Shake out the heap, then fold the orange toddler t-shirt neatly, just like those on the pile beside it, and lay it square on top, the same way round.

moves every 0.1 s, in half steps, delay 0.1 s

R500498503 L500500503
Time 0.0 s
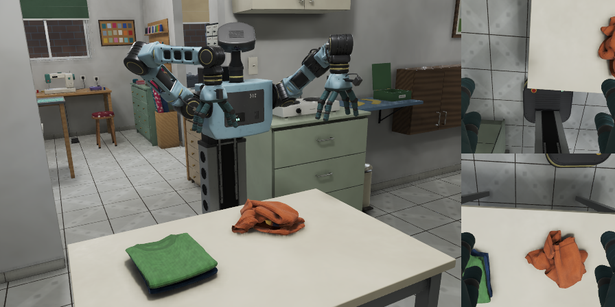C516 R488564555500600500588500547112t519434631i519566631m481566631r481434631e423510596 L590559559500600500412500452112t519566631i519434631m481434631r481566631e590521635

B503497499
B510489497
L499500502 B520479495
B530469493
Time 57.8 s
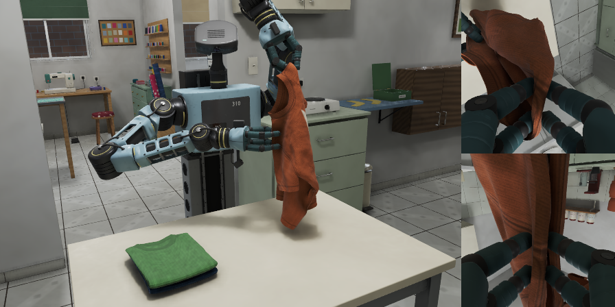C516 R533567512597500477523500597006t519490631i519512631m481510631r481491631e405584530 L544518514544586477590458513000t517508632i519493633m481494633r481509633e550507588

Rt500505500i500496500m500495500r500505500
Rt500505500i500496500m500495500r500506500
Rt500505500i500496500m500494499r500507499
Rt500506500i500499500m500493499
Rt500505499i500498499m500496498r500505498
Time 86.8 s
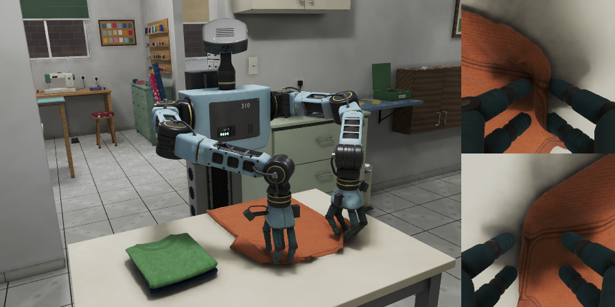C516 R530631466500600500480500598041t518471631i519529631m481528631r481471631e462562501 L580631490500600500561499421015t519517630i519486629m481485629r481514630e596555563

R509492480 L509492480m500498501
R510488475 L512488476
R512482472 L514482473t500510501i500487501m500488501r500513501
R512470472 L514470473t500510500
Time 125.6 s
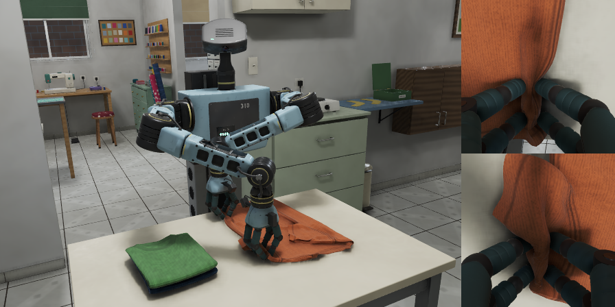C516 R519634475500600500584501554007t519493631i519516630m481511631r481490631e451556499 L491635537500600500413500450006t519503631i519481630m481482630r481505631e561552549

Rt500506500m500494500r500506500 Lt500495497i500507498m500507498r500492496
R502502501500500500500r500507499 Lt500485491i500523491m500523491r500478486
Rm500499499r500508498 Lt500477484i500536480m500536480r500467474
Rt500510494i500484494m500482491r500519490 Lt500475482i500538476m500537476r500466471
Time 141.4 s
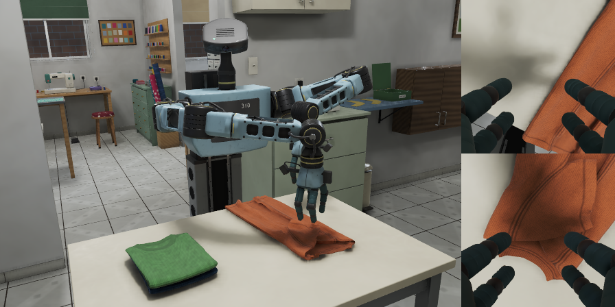C516 R553613485501600500548500588047t519468631i519532631m481531631r481468631e478551507 L562610545500600500452500412047t519532631i519468631m481468631r481532631e616536595

R466502464499458502500 L542502419498456499500
R468502466500458500500 L541502416498454499500
R470502467500458500500 L542502415498454499500
R473504469500458500500 L542504412498454499500
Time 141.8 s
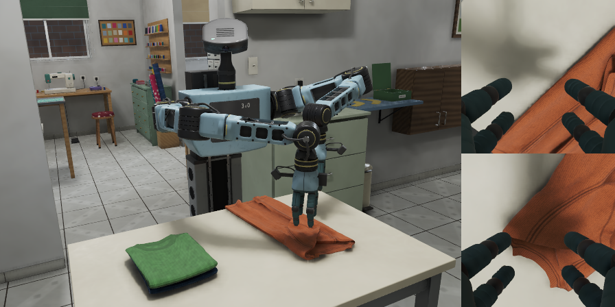C516 R547613479500600500527500596047t519468631i519532631m481531631r481468631e475552505 L569610532500600500475500403047t519532631i519468631m481468631r481532631e614537590

R477506470500458500500e494502498 L542504412498456499500e475504451
R481508472500458500500 L540506411498456499500e472504449
R484506474500458500500 L540506411498454499500
R487508476499458502500 L539508413498456499500
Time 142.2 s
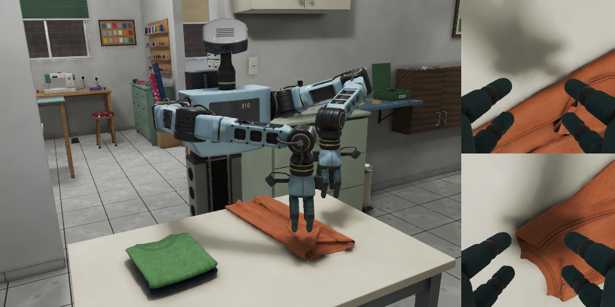C516 R544614474500600500504500600047t519468631i519532631m481531631r481468631e474553505 L576611517500600500499500400047t519532631i519468631m481468631r481532631e610538582

R489510480499458502500 L536512413498458499500
R494512481498458499500 L530518411498460499500
R495516482498458499500 L524526409498462499500
R495520482498458499500 L517534409498464499500
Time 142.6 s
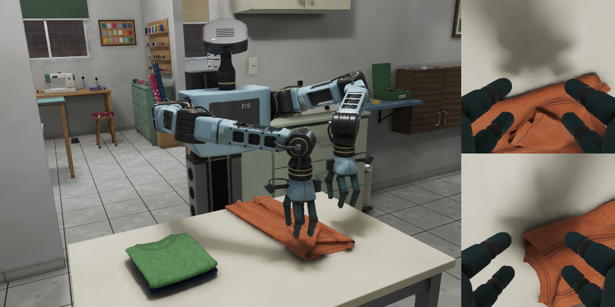C516 R543616470500600500481500598047t519468631i519532631m481531631r481468631e474555505 L582613503500600501523501403047t519532631i519468631m481468631r481532631e604542573

R496522485500460500500 L511538410498466499500
R498520489500466500500 L506536421497470498500
R500516493500472500500 L503532436496476499500
R500510497 L499520460496484499500
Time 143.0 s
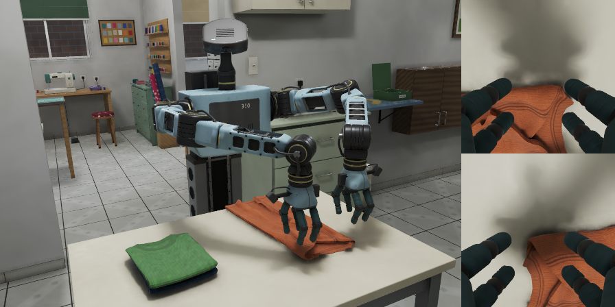C516 R543619468500600500460500592047t519468631i519532631m481531631r481468631e476557505 L584619489500600501540501408047t519532631i519468631m481468631r481532631e595548563

hold
hold
hold
L499500502
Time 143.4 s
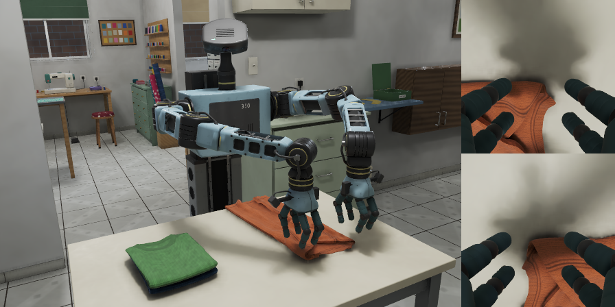C516 R543621467500600500455500589047t519468631i519532631m481531631r481468631e476558506 L584621485500600499545499411047t519532631i519468631m481468631r481532631e593550561

hold
hold
R500506503 L499506502
R502514504 L499514502
R504524505 L499524502
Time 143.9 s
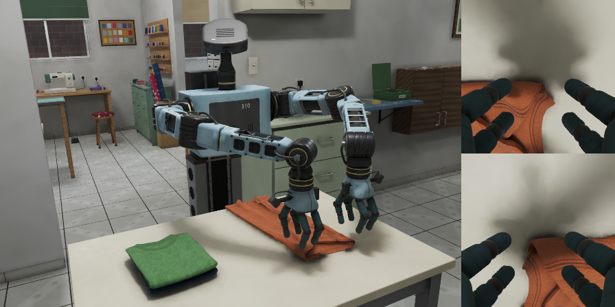C516 R543621467500600500455500589047t519468631i519532631m481531631r481468631e477558506 L584622485500600499545499411047t519532631i519468631m481468631r481532631e592551561

R505532503 L498532499
R503538502 L498538499
R502542504 L498542499
R500542503 L499542502
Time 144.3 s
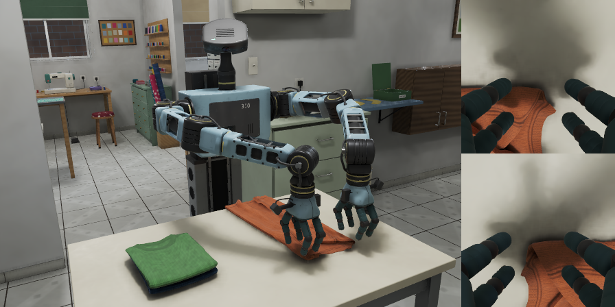C516 R544627467500600500455500590047t519468631i519532631m481531631r481468631e479561507 L584628485500600499545499411047t519532631i519468631m481468631r481532631e591554560

R499542504 L499540502
R498536503 L498536503
R498528503 L499528502
hold
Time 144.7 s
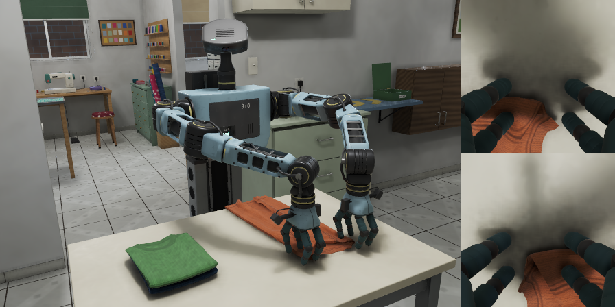C516 R544633468500600500455500589047t519468631i519532631m481531631r481468631e480565508 L584634485500600499545499411047t519532631i519468631m481468631r481532631e590557559

R499508502 L499508502
hold
hold
R499502502m500502501 L499504502501500498500
